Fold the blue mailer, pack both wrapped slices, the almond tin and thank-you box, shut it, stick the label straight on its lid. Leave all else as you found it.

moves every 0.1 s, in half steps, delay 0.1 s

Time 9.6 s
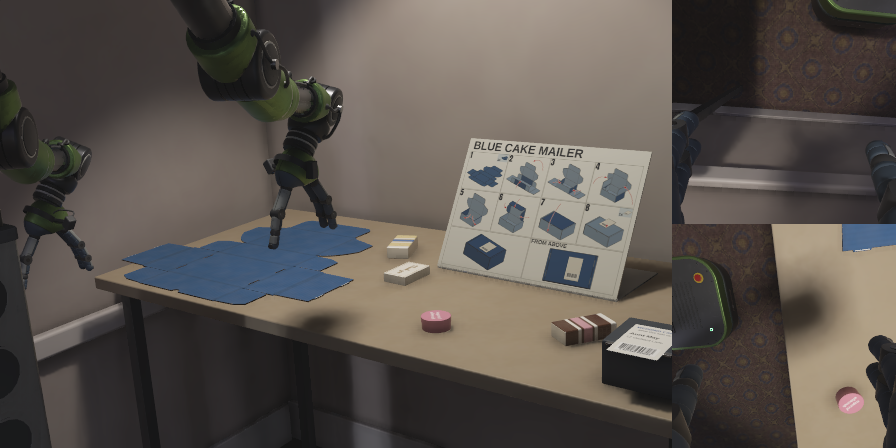C516 R475613650500600500565500576126t500425646i512574647m488574647e461530585 L346637687500600500435500424126t500575645i512426647m488426647e357556618

R500498496 L501498497
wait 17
R500500500502500499500 L502500495502502499500t500499500i500501500m500501500
R504514511509502494500 L517508483504512499500t500491500i500509500m500509500
R513534527517506489500 L534516467507522497500t500488500i500512500m500512500
R523554541529510482500 L560524450507534497500t500489500i500511500m500511500
R533570550536510477500 L580526436507542497500t500489500i500511500m500511500
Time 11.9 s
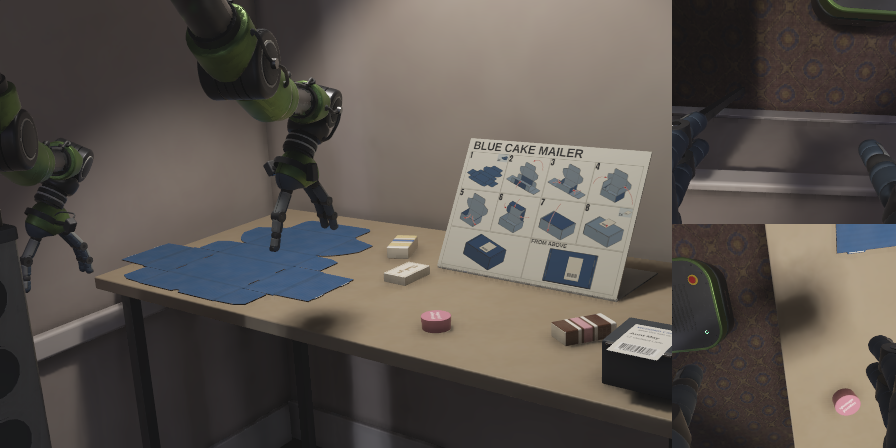C516 R476615652502600503565496575126t500425646i512574647m488574647e461530585 L348638686501600501432501427116t500567646i512435647m488435647e357557615

R544584541540508471500 L600524426503548497500t500489500i500511500m500511500
R552588522534504472500 L613522416501550497500t500489500i500511500m500511500
R551558478510496483500 L623520413500552500500t500489500i500511500m500511500
R547514439485488500500 L625520408500554500500t500489496i500511495m500511495
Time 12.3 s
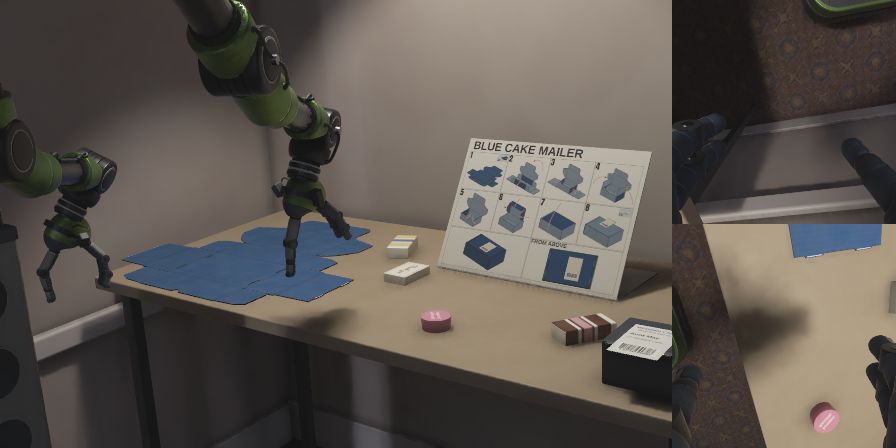C516 R482627659516596521567474569126t500425646i512574647m488574647e462529586 L362642676503600503416504445088t500553646i512448647m488448647e359559602

R553458438478484509500 L625520408501554497500t500489492i500511491m500511491
R561422463483486511500 L620520407502554495500t500487485i500513485m500513485
R569414496501492502500 L614520412502552495500t500488487i500512488m500512488
R572432513516496492500 L604520420502550495500t500489492i500511493m500511493
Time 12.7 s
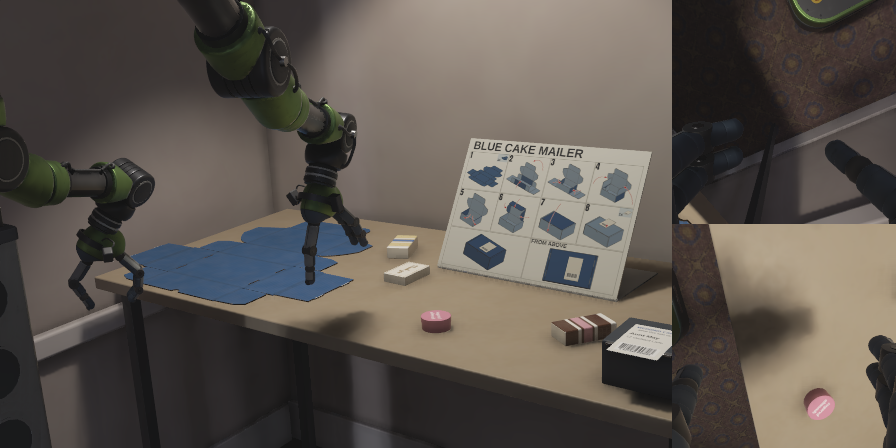C516 R491626652514598516562479575126t500425646i512574647m488574647e466530584 L382645662503600503404504472057t500538638i512464638m488464638e358560593

R559476507526500483500 L593518431502544495500t500499499i500500499m500500499
R541516495528504478500 L582516442502538495500t500489495i500508497m500508497
R520540479524506480500 L569512451502532495500t500496498i500503499m500503499
R505544474517506483500 L555510461501524497500t500489495i500508497m500508497
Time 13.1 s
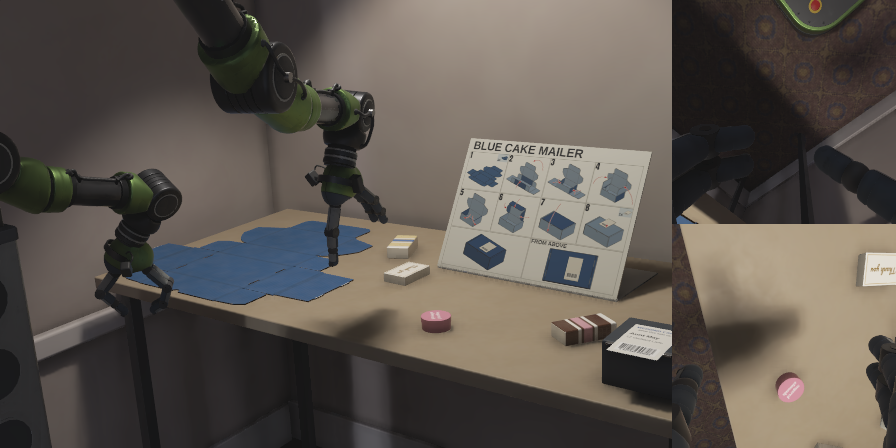C516 R501619654519595525560468573126t500425646i512574647m488574647e466536577 L398648650506600503400506497039t500528630i512472631m488472631e356560591

R497532477511504489500 L535506475499516498500t500502502i500500501m500500501
hold
L507500495
hold
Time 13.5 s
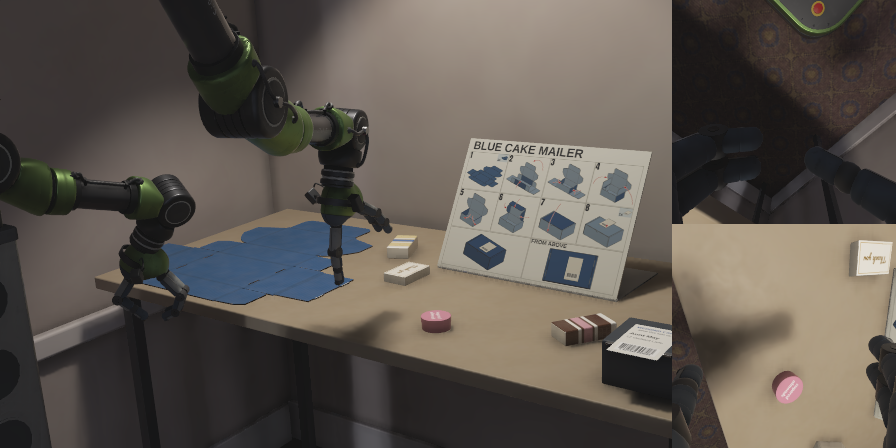C516 R502625651527591532559458569126t500425646i512574647m488574647e463542569 L405650646507600503401507508031t500524629i512477630m488477630e357560591

Li500499500m500499500
hold
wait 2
R499498496 L499498498
hold
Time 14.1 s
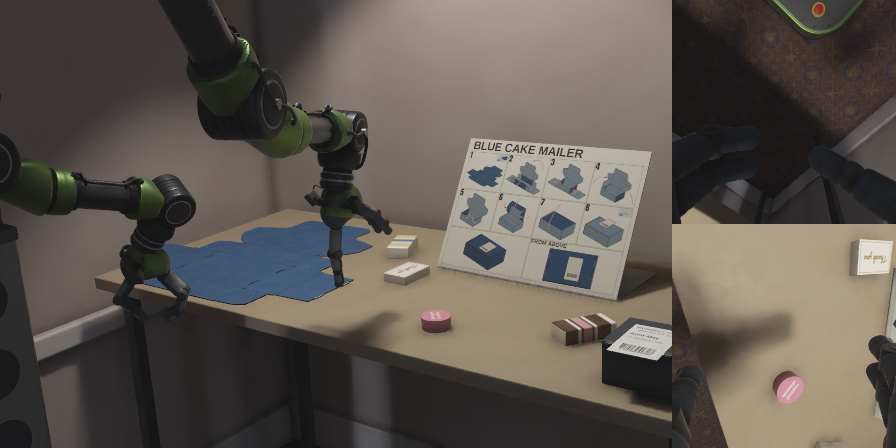C516 R502625651527591532559458569126t500425646i512574647m488574647e463543569 L405650646508600503401507508034t500526630i512475630m488475630e357560591

R499498496 L499498498
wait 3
L499498498 B503503500
B508509500
B514517501
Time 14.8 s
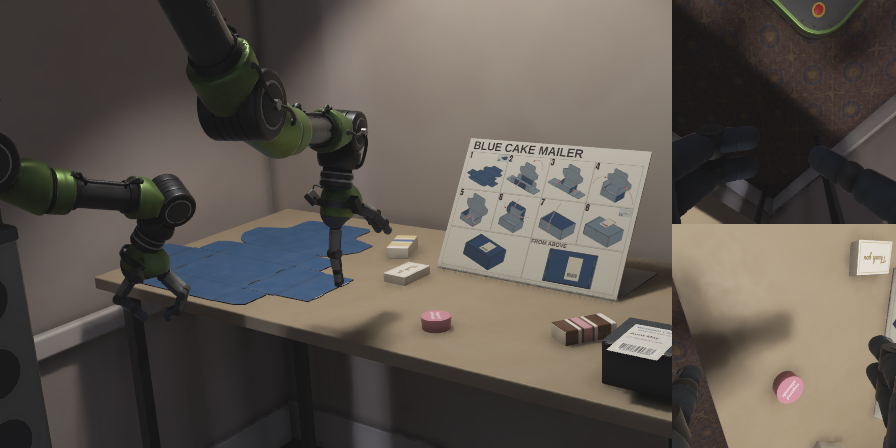C516 R502625651527591532559458569126t500425646i512574647m488574647e463543569 L405649646508600503401507508034t500526630i512475630m488475630e357560592

L499502503500500500500 B519523501
L496502506 B525529501
B530535501
B534540502
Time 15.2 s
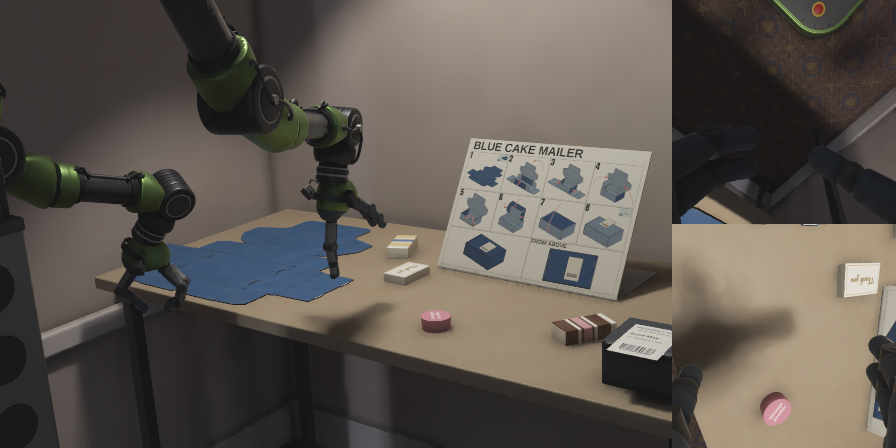C516 R499625665527591532559458569126t500425646i512574647m488574647e461542581 L403649660507600503401507508034t500526630i512475630m488475630e355560603

B537544502
B541548502
B543552502
B545554503
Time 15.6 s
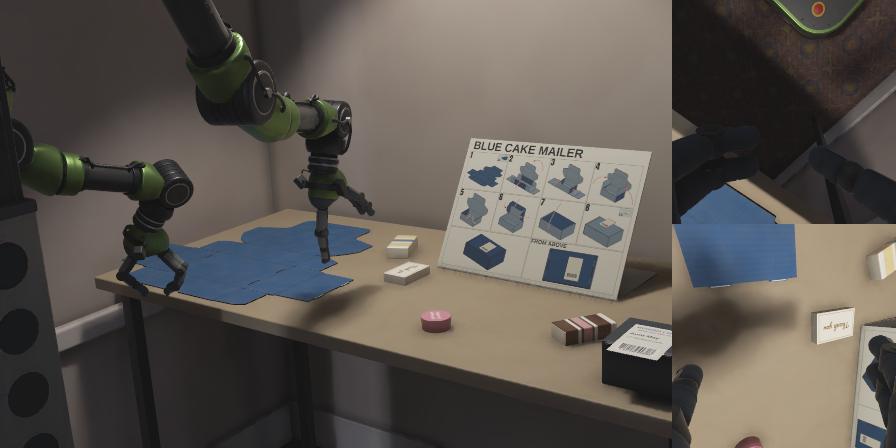C516 R494625690527591533558458569126t500425646i512574647m488574647e457543605 L398649684507600503401507507034t500526630i512475630m488475630e351560627

B546555503
B547555502
B547555502
B546554502
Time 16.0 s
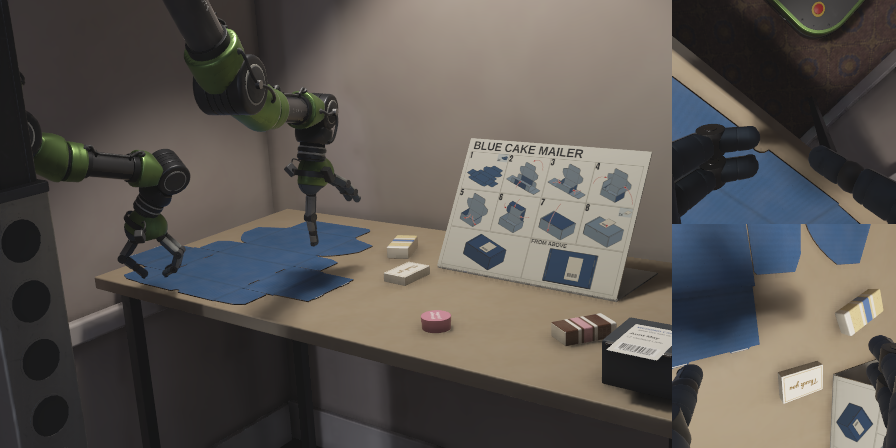C516 R488625721527591532558458570126t500425646i512574647m488574647e451543635 L391650715507600503400507507034t500526630i512475630m488475630e345560656

B544552502
B542549502
L500498496 B539545502
B535541502
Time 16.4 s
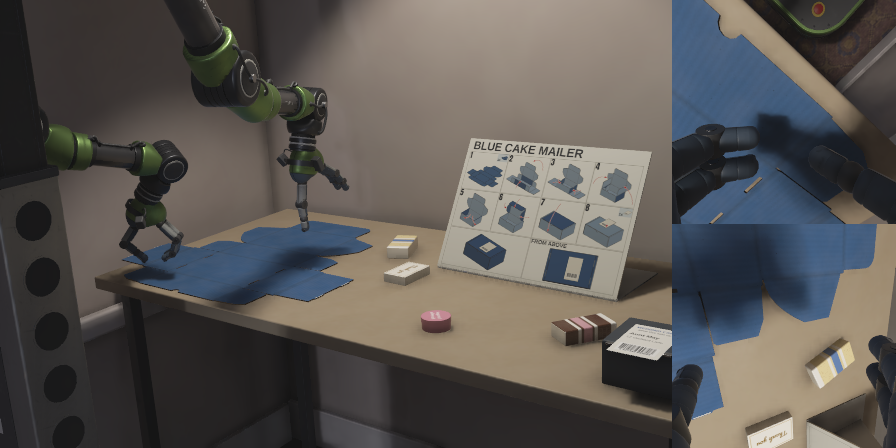C516 R482625750527591533557458570126t500425646i512574647m488574647e446543664 L386650743507600503400507506034t500526630i512475630m488475630e339560684

B530536502
B526531502
B521524501
B515518500
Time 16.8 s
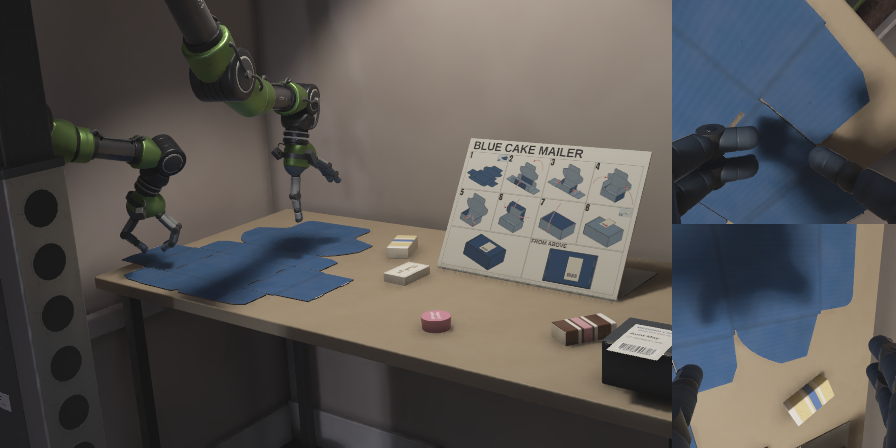C516 R478625769527591533557458571126t500425646i512574647m488574647e442543684 L382650762507600503400507506034t500526630i512475630m488475630e335560704

B509511500
hold
hold
hold
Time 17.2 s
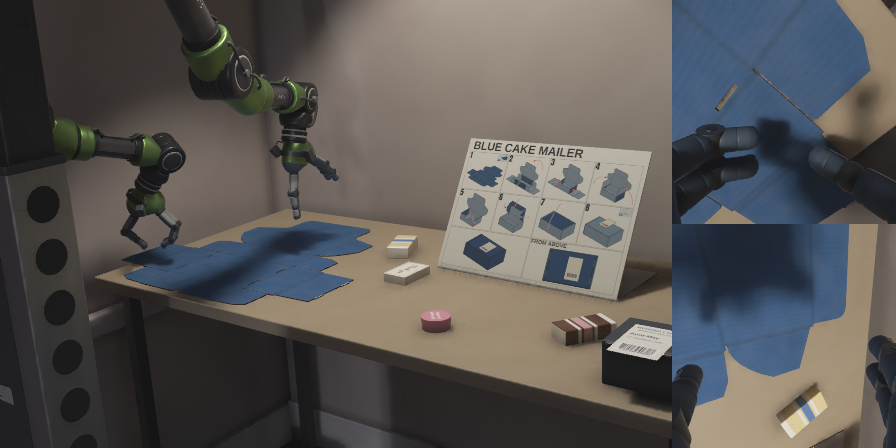C516 R477625774527591533557458571126t500425646i512574647m488574647e440543691 L381650767507600503400507506034t500526630i512475630m488475630e334560711

hold
hold
hold
hold
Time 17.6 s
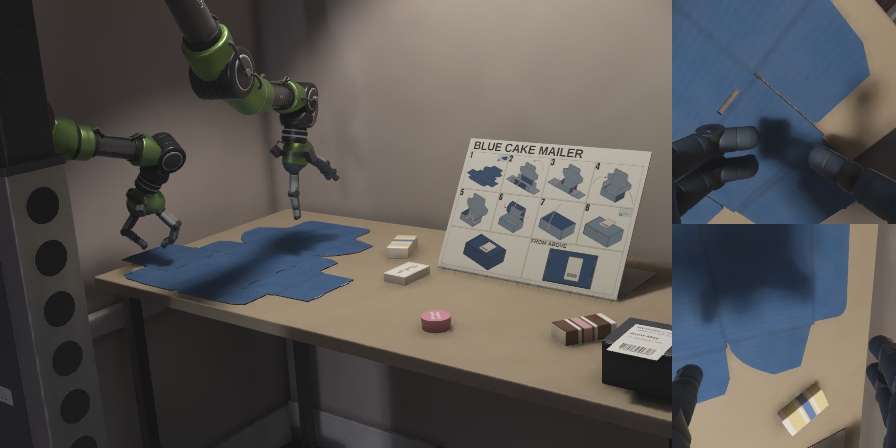C516 R477625773526591533557458571126t500425646i512574647m488574647e441543691 L381649766507600503400507506034t500526630i512475630m488475630e334560711

hold
hold
hold
R479502478502500499500t500508500i500492500m500492500 L525496493498510494500
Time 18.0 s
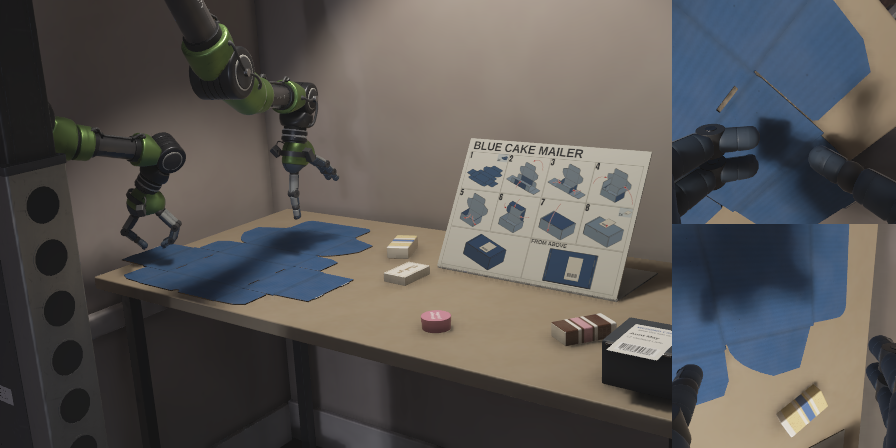C516 R477625774526591533557458570126t500425646i512574647m488574647e441543691 L381649766507600503400507506034t500526630i512475630m488475630e334560711

R460510459504500501500t500512500i500488500m500488500 L553496489495520487500
R434518430504500501500t500511500i500489500m500489500 L588496485492532479500
R420522410506500500500t500510499i500490499m500490499 L612496480490540474500
R408530389508502497500t500511500i500489500m500489500 L635496479488546468500
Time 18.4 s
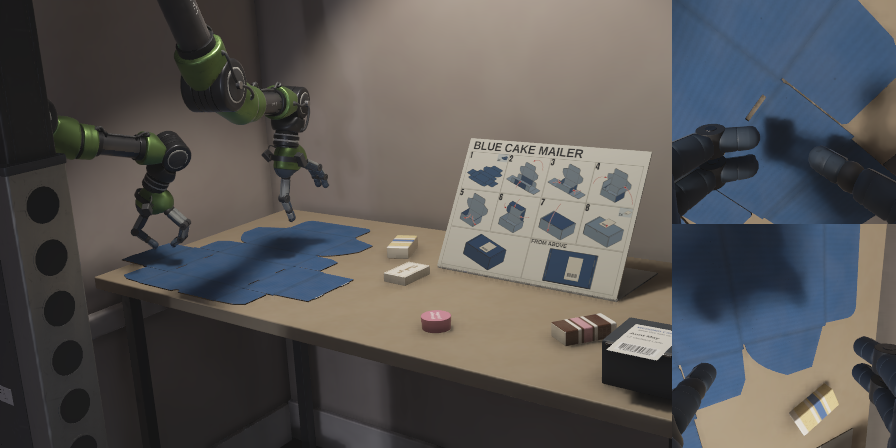C516 R471627768526590534557457570106t500437646i512561647m488561647e437548684 L390649765514599499402514516034t500526630i512475630m488475630e335560712

R401536374508504497500t500511500i500489500m500489500 L649496476489552464500
R397544369508506497500t500512500i500488500m500488500 L649494477491552463500
R393546371t500511497i500489496m500489496 L640494476491550465500
R388548375504504501500t500511492i500489491m500489491 L627494479493544469500
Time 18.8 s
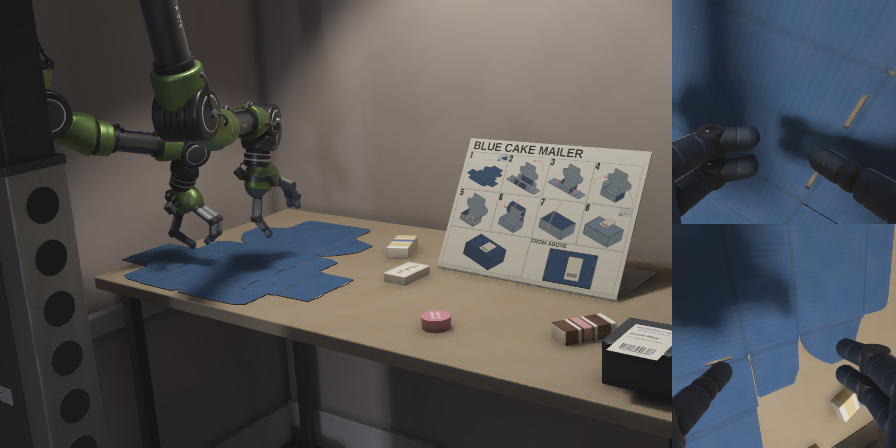C516 R456633749528588537558453567078t500452646i512547647m488547647e426557662 L413649761530594488414533540034t500526630i512475630m488475630e342559716

R382548381504502501500t500513485i500487485m500487485 L610496481492538473500
R374546388504500501500t500512487i500488488m500488488 L590496484494532477500
R369544397504498501500t500511492i500489493m500489493 L571498489495526481500
R369542409504498499500t500501499i500500499m500500499 L546498492
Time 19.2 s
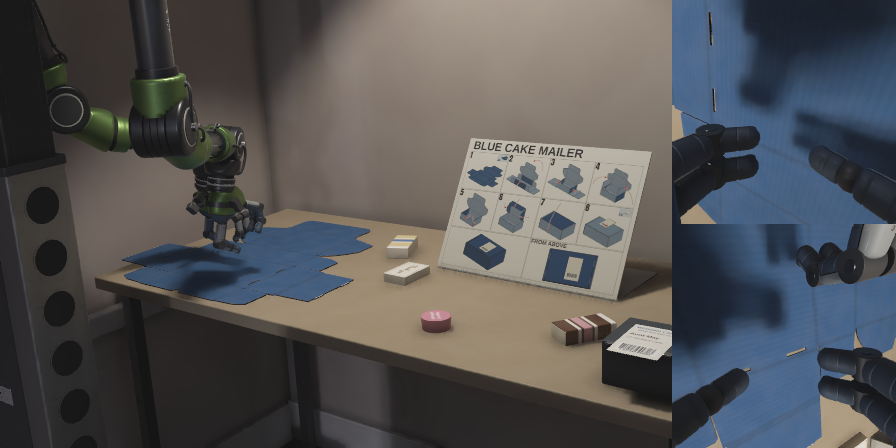C516 R437640731529587539558452565045t500468631i512530632m488530632e420560640 L430648758540589476430546555034t500526630i512475630m488475630e351558721

R375540424501498497500t500511495i500492497m500492497 L524498496497508492500
R383536443501496496500t500505498i500497499m500497499
R393532458500496494500t500511495i500491497m500491497
R409526472502496493500t500498502i500500501m500500501
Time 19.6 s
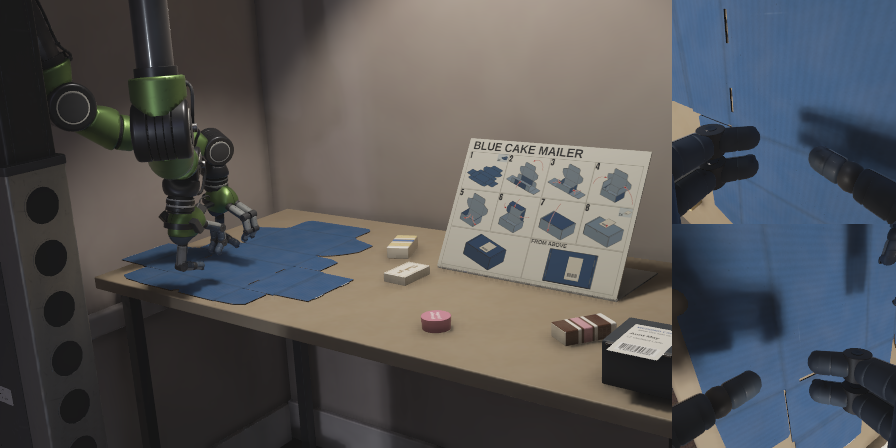C516 R418646719531586540557450565031t500476628i512524630m488524630e421559629 L435648758542587473435550558034t500526630i512475630m488475630e354557722

R425520481502498493500t500497502
R449512489
hold
Ri500501500m500501500
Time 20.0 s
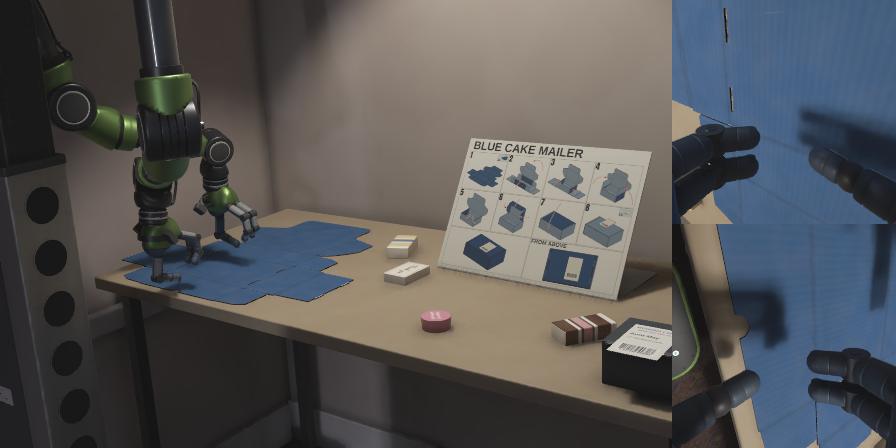C516 R407650716534585541554447565032t500475629i512524631m488524631e424559630 L435648758542586473435550558034t500526630i512475630m488475630e354557723

hold
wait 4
R498500501
hold
hold
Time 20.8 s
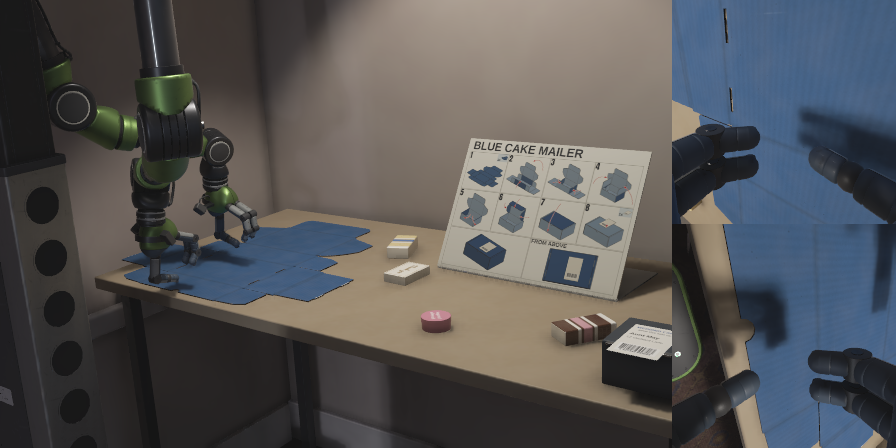C516 R406650716533585541554447565033t500474629i512525631m488525631e424559630 L435648758542587473435550557034t500526630i512475630m488475630e354557723

hold
L499500498
R499510498e499510503 L499510498e500510500
R499524498e499524503 L499524498e500524500
R499536498e500538500 L499534498e500536500
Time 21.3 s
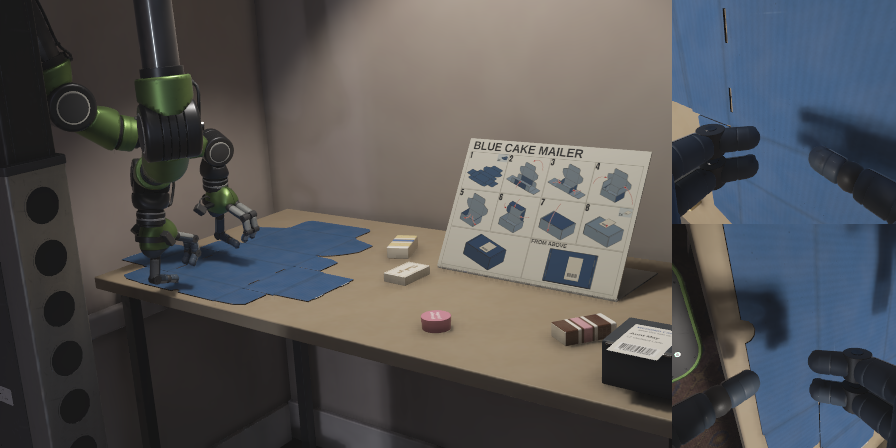C516 R406651716533585541554447565033t500474629i512525631m488525631e424559630 L435649758542586473435550557034t500526630i512475630m488475630e354557723

R500536500e500538500 L500534500e500538500
L500522500
hold
hold
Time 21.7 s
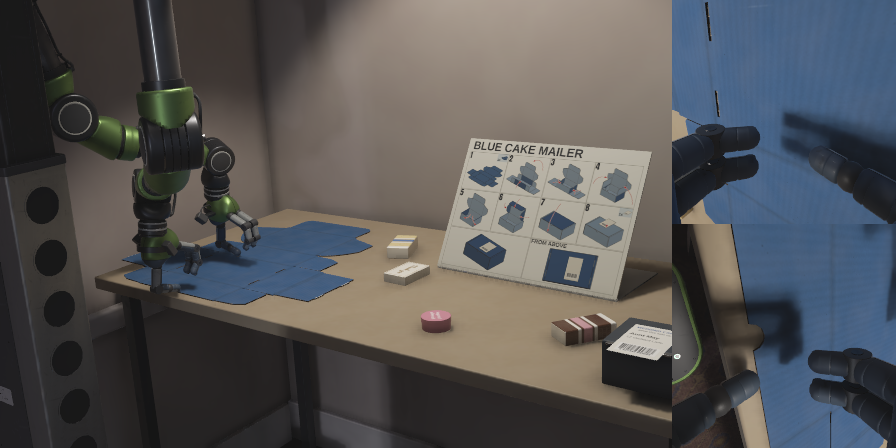C516 R406656716533585541554447565033t500474629i512525631m488525631e424564630 L435654758542587473435550557034t500526630i512475630m488475630e354562723

hold
R497506499 L497516499
R497508499499500498500 L496528501502500499500
R497508499 L496536499
L495534498
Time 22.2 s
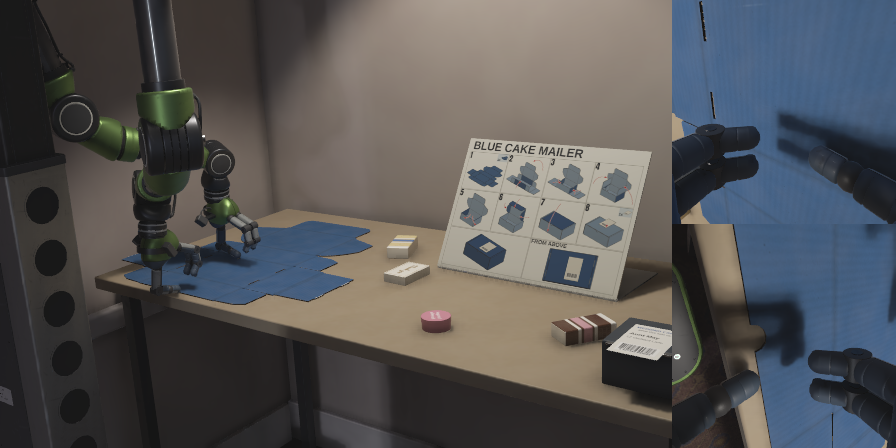C516 R406656716534585541554447565033t500474629i512525631m488525631e424565631 L435656758542587473435550558034t500526630i512475630m488475630e355562723

L496528495
L497526492
L497524491t500506504
L498520490t500508505
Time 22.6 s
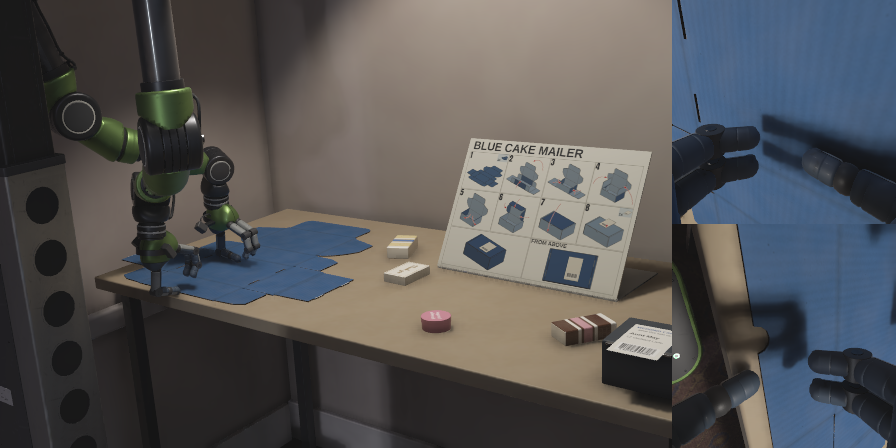C516 R406657716534585541553447566033t500474629i512525631m488525631e424565631 L434659758542587474435549558028t500520625i512475630m488475630e356562724

Lt500510507
Lt500512508
Lt500514509
Lt500515509
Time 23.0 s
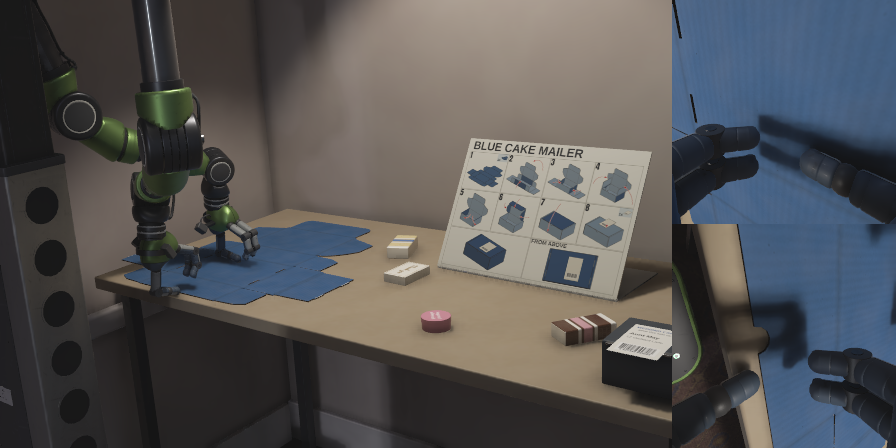C516 R406657716534585541554447566033t500474629i512525631m488525631e424565631 L434659759542587475435548559027t500519624i512475630m488475630e357562724

Lt500516510
Lt500518510
Lt500519510
R503500501 Lt500520510
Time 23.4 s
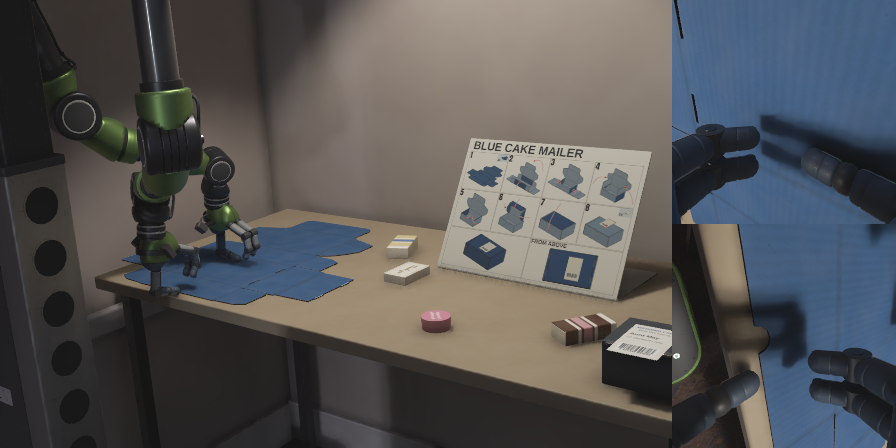C516 R406657716534585541554447566033t500474629i512525631m488525631e424565631 L434659758542588475435548559029t500521626i512475630m488475630e357562724

Lt500521510
hold
R503500501 Lt500521509
Lt500522509
hold
Lt500523509
R503504501
R503508501
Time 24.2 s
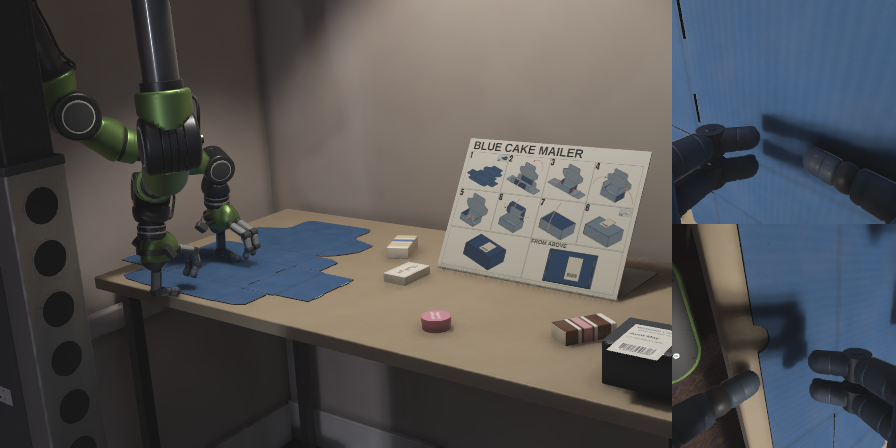C516 R406657716534585541553447566033t500474629i512525631m488525631e424565631 L434659758542587475435548559030t500522627i512475630m488475630e357562724

R504510505 Lt500524508
R508508510
R512504515 Lt500524508
R518504519 Lt500524508
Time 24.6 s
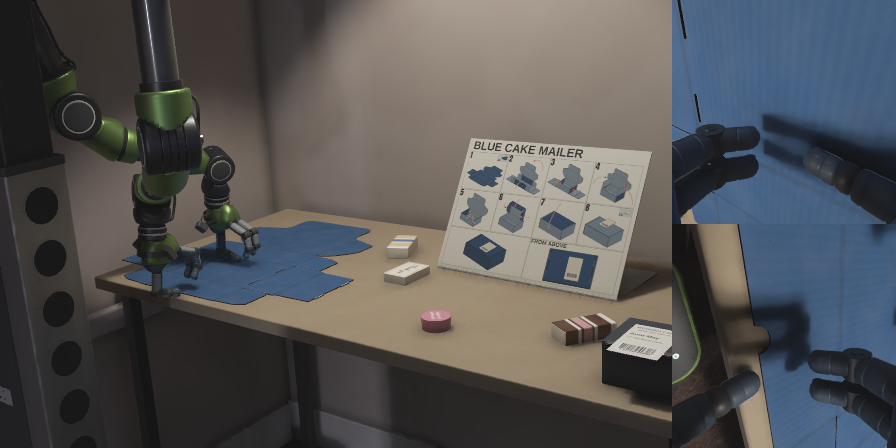C516 R406658716534585541553447566033t500475629i512525631m488525631e423565632 L434658758542587475435548559030t500523627i512475630m488475630e357562724

R518502519t500498501 Lt500524508
R514502516
R511500513 Lt500524508
R509496512 Lt500524508
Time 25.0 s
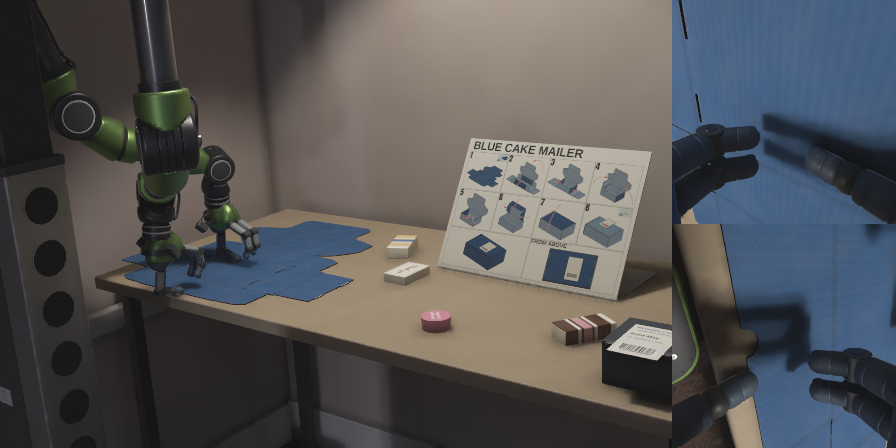C516 R408658718534585541554447566035t500473629i512525631m488525631e423565633 L434658758542587475435548559031t500523627i512475630m488475630e357562724

R509490512t500502502 Lt500524508
R508482510
R509474512t500505501 Lt500525508
R511468513t500507499
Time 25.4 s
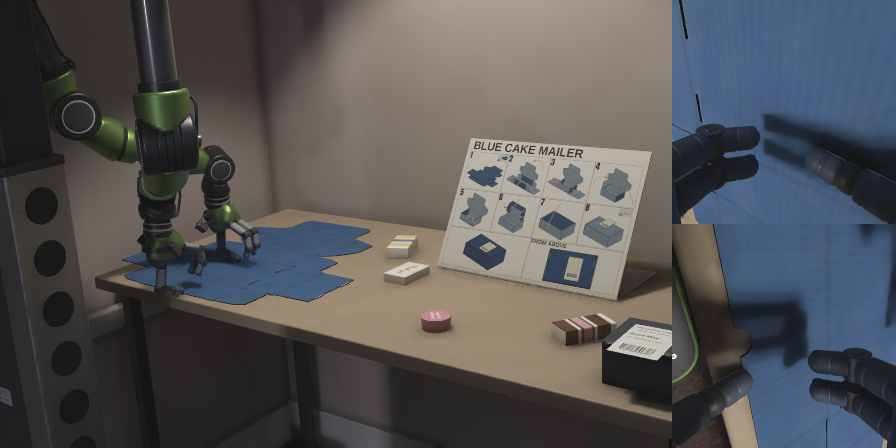C516 R408656719534585540554447566039t500469631i512525631m488525631e422565633 L435658758542587475435548559031t500523627i512475630m488475630e357562724

R512462517t500509498
R514458520t500510497
R518456525t500512496
R520456531t500513496
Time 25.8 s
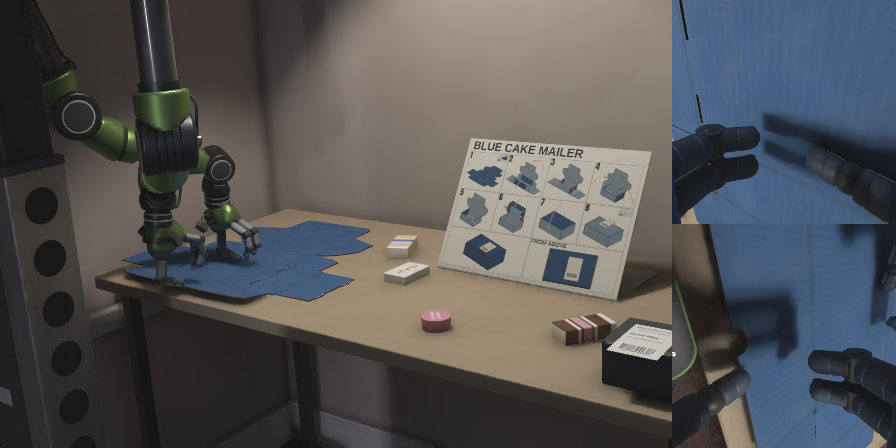C516 R409651719534585540554448566040t500467632i512525631m488525631e423565631 L435658758542587475435548559032t500524627i512475630m488475630e357562724

R520464531t500514495
R516476526t500514495
Rt500513496
Rt500510497
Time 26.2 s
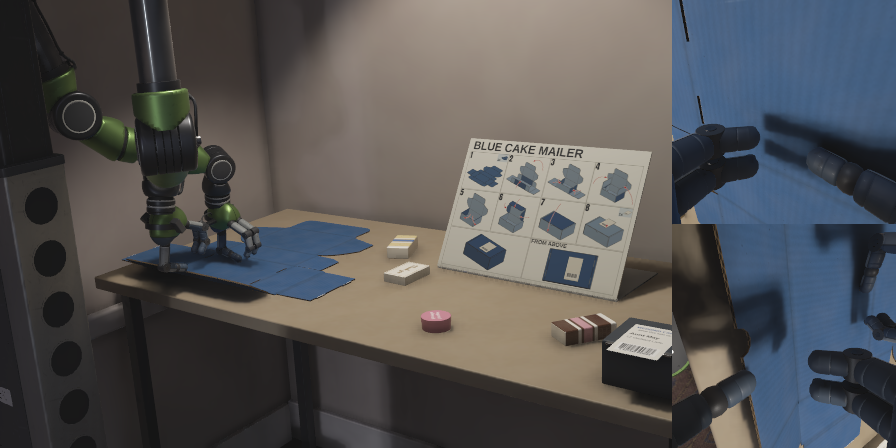C516 R411645721533585540554448567034t500473629i512525631m488525631e422565631 L435658758542587475435548559032t500524627i512475630m488475630e357562724

Rt500507499
Rt500504501
Rt500501502 Lt500523508
Rt500499503
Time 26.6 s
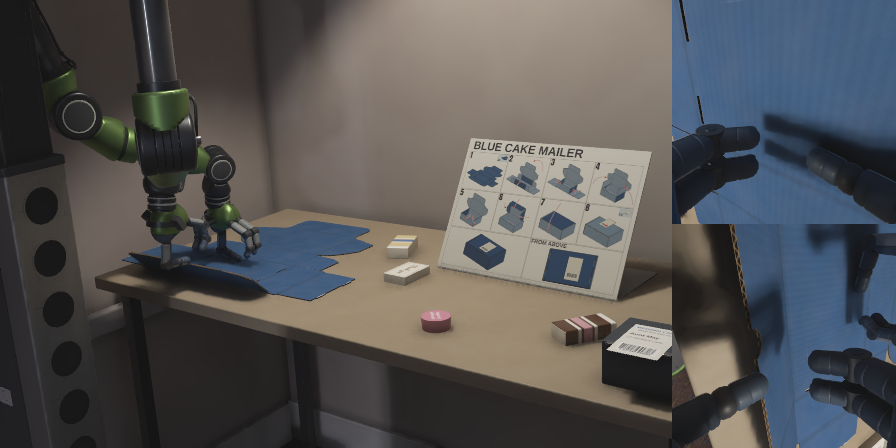C516 R412644722534585540554448566027t500481626i512525631m488525631e422565631 L435658758542587475435548559032t500524627i512475630m488475630e357562724

R503506509t500497504
R494506494502500499500t500496504
R482512479502498499500t500496504
R474530469t500498503
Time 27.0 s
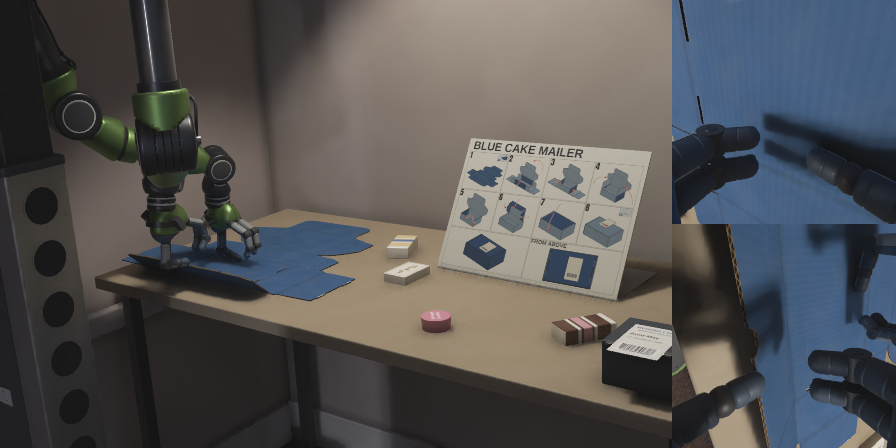C516 R411644721534585540554447566030t500477628i512525631m488525631e423565631 L435658758542587475435548559032t500524627i512475630m488475630e357562724

R471548462t500498500
R478564470t500498499
R488568483
R503554503
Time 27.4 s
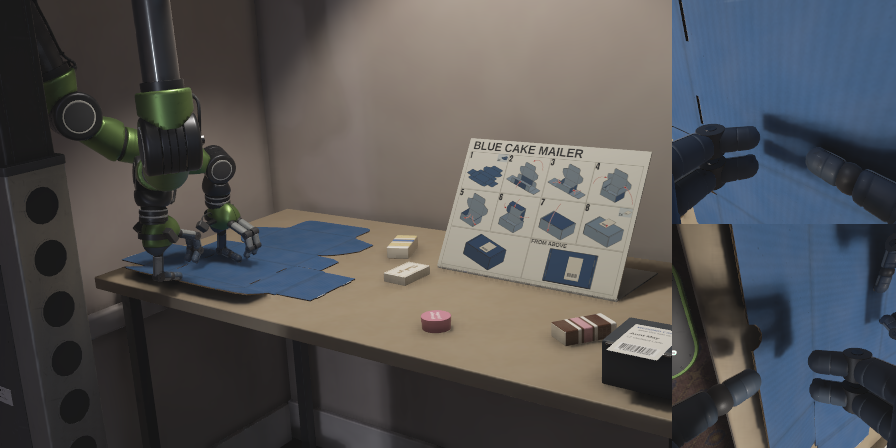C516 R407650717534585541553447566033t500475630i512525631m488525631e424565629 L435658758542587475435548559032t500524627i512475630m488475630e357562724

R516534520501500504500
R525512527507500512500
R527496526514500520500
R526488525518500527500
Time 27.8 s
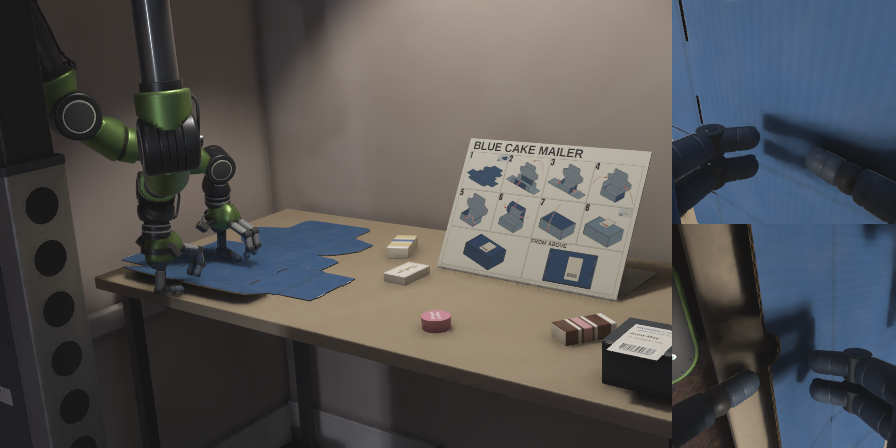C516 R408657718532585542554447566034t500474630i512525631m488525631e423565631 L435658758542587475435548559032t500524627i512475630m488475630e357562724

R526478525520500527500
R529460528516500520500
R537440531
R550432537
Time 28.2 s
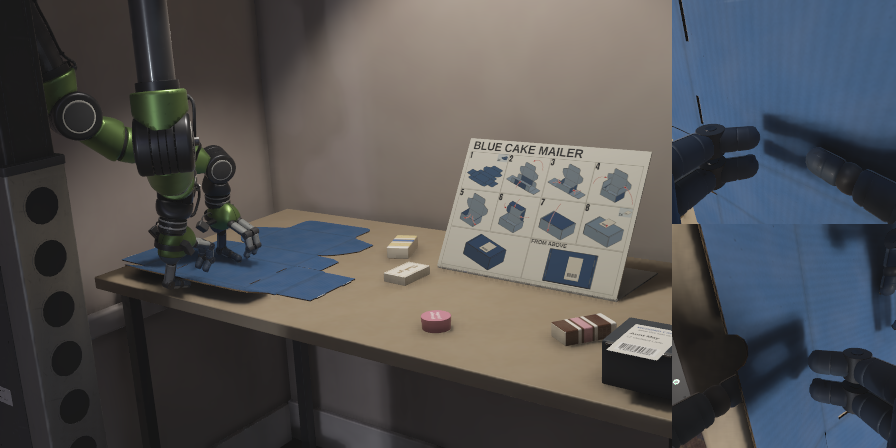C516 R412654722521584550561449561035t500473630i512525631m488525631e422564626 L435658758542587475435548559032t500524627i512475630m488475630e357562724

R564434542t500502499
R577448548503500503500
R586464554505502507500t500505498
R590486554510504516500t500506498
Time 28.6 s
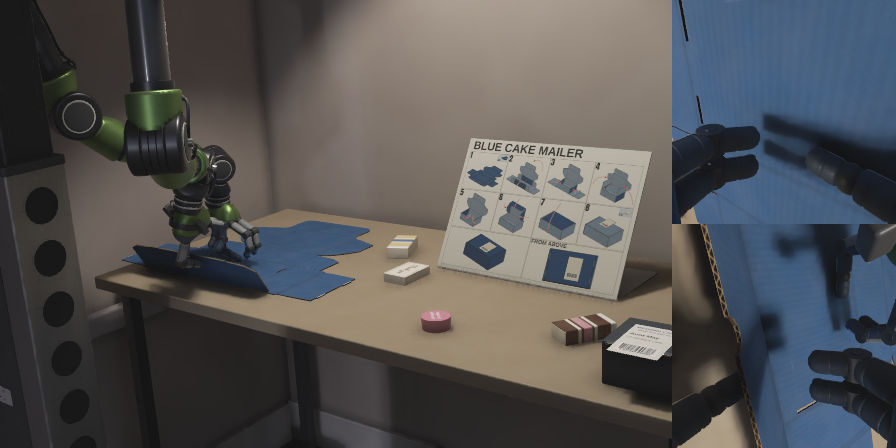C516 R420644727518584552562449560037t500470631i512525631m488525631e420564627 L435658758542587475435548559032t500524627i512475630m488475630e357562724

R589504551512510521500t500506498
R582520543512516528500t500506498
R571530536511520526500
R555534529508520523500 Lt500524508
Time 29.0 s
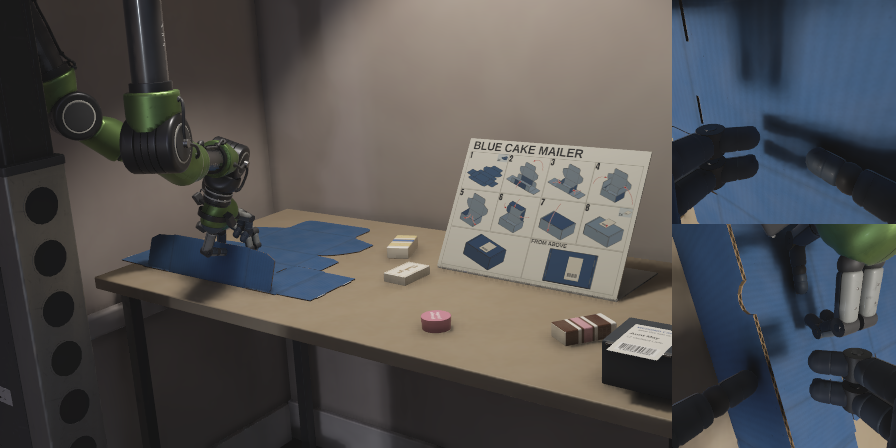C516 R433643735512582556569453554034t500473629i512525631m488525631e418565634 L435658758542587475435548559032t500524627i512475630m488475630e357562724

R541532524505518515500
R528526518t500502500
R520520514
hold
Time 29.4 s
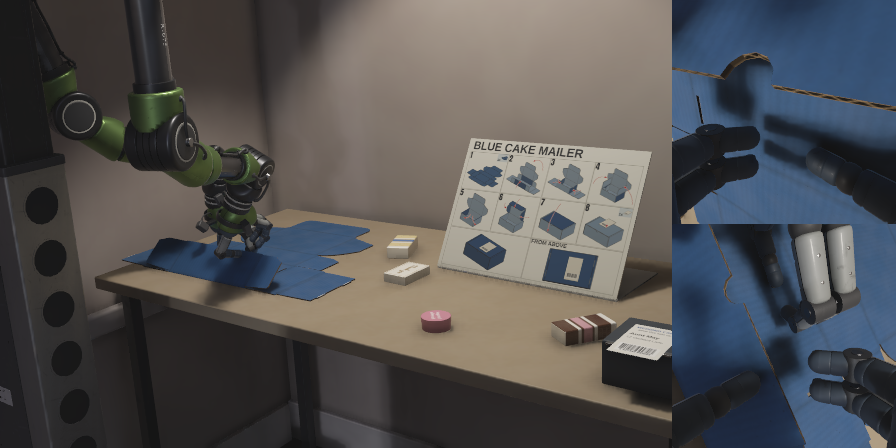C516 R439647738508581558579459546033t500475628i512525631m488525631e419565639 L435658758542587475435548559032t500524627i512475630m488475630e357562724

Rt500502502
hold
R512514510
Rt500502503
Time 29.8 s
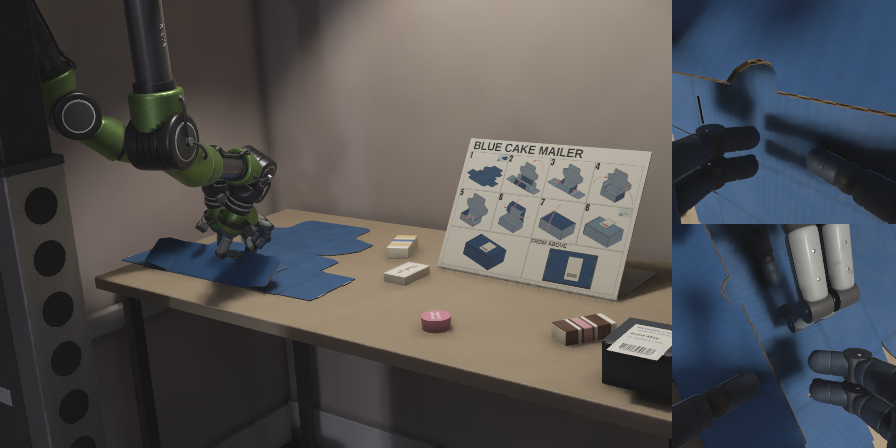C516 R440647739508581558580460545033t500474628i512525631m488525631e419566640 L435658758542587475435548559032t500524627i512475630m488475630e357562724

hold
R509512507501498497500t500502503
R501500496500492500500t500502503
R486492480501484502500
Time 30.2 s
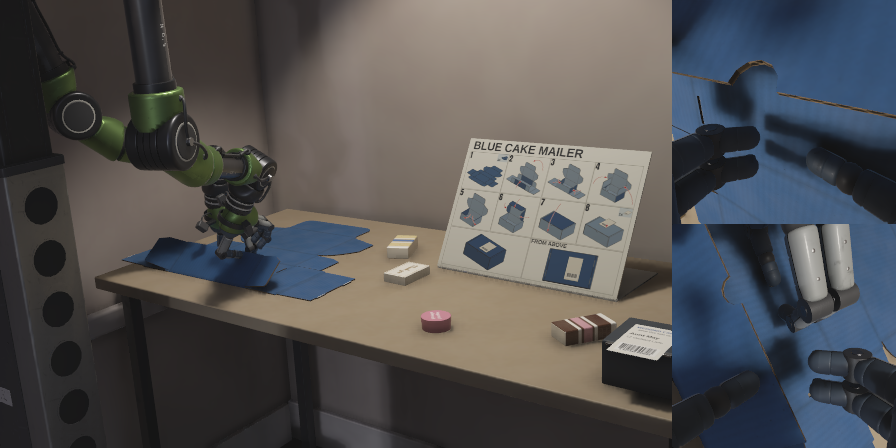C516 R440647739508582557580461545033t500474628i512525631m488525631e420566641 L435658758542587475435548559032t500524627i512475630m488475630e357562724

R473492455499476504500
R456498431498470505500t500500502
R434504418496466508500t500499501
R424510413496464508500
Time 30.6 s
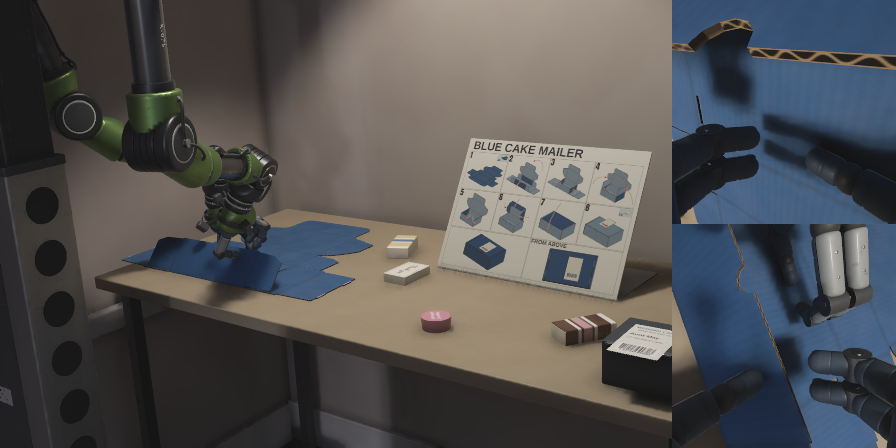C516 R436646733500582558576463553031t500476631i512525631m488525631e418565636 L435658758542587475435548559032t500524627i512475630m488475630e357562724

R440512418496464508500t500499500
R474512422496466508500t500498499
R521518429496470508500t500498498
R558526430493474509500
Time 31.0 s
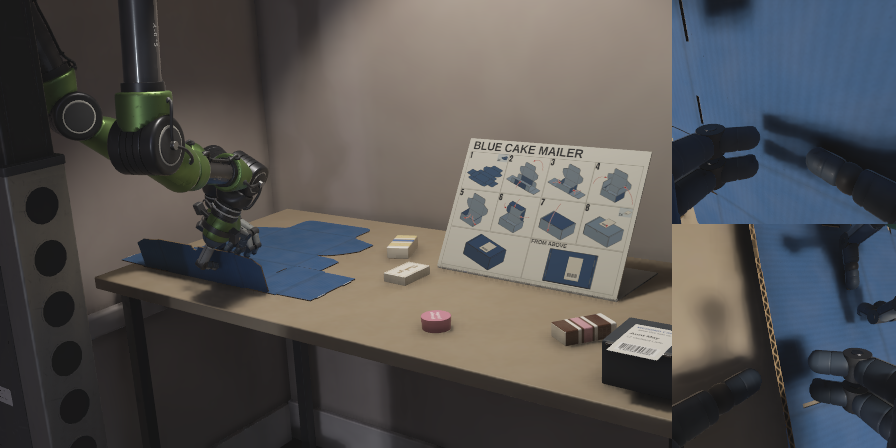C516 R427647720486582555565466568033t500475631i512525631m488525631e414564628 L435658758542587475435548559032t500524627i512475630m488475630e357562724

R589536434480476509500
R607540442473476508500
R609524477478470499500
R602502518491462488500
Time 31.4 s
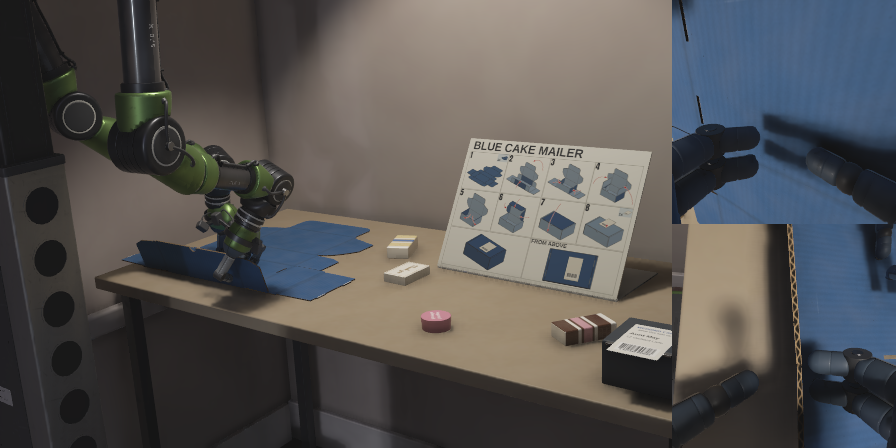C516 R437652709474585546557474578034t500474630i512525631m488525631e415565634 L435658758542587475435548559032t500524627i512475630m488475630e357562724

R581488553505454479500
R557482575513448476500
R527482586516446473500
R501478589516444475500t500501500
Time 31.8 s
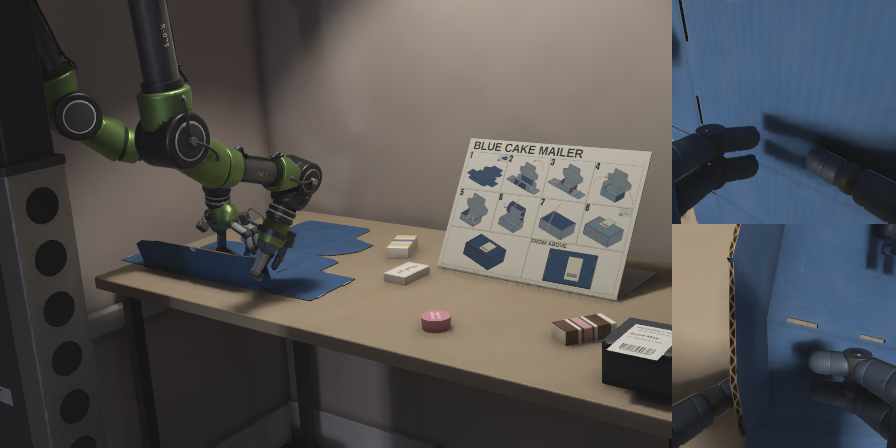C516 R451652713471587539536471589035t500473630i512525631m488525631e423565645 L435658758542587475435548559032t500524627i512475630m488475630e357562724

R478474585515442477500
R457468575512440481500t500502500
R440466562505442483500t500503499
R427466546499446485500
